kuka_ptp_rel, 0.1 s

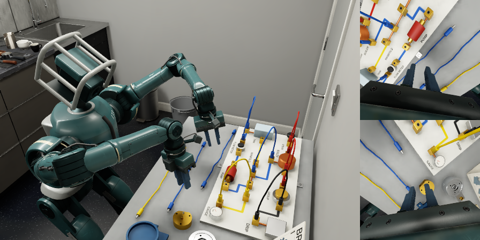R joints 127 26 -110 96 -70 82 -1, 481 -97 120, 22 -4 -97, 88 -42 22, 24. L joints 126 32 -112 93 -72 82 -11, 511 155 121, 22 4 -97, -89 -41 -22, 24. Torso joints 276. Base. Camera 749 -781 844, -32 78 -54, 93 37 -2

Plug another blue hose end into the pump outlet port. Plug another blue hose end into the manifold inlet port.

R: PTP_REL {A1 0.09, A2 -1.02, A3 -0.35, A4 0.48, A5 0.45, A6 2.32, A7 -1.31}
L: PTP_REL {A1 0.70, A2 1.31, A3 -0.79, A4 2.48, A5 -0.42, A6 2.41, A7 -1.63}
